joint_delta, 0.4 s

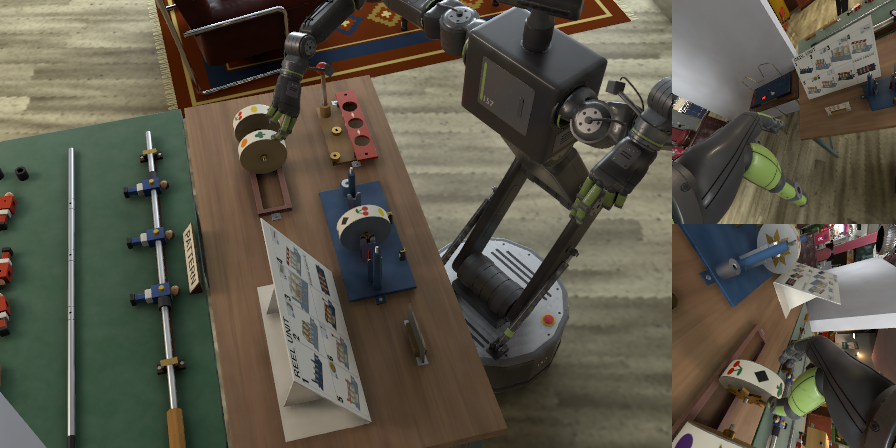R joints 82 89 -90 104 105 -34 -72, 486 -426 1004, 53 -24 -81, 42 91 1, 55, tips 15 12 124, 24 81 126, 7 82 125, -10 40 66, -22 39 59. L joints 42 115 4 110 116 -90 20, 289 408 1307, 0 0 -100, -100 0 0, 96, tips 15 12 123, 24 -105 124, 6 -106 125, -10 -40 67, -21 -39 59. Torso joints 455. Base. Camera 1202 878 2392, -36 -52 -77, -79 61 -4

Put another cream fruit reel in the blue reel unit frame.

R467496480500481549502498t500501500i500499500m500499500r500500500l501500499 Lt500500500i500500500m500500500r500500499l499500501 B500500500
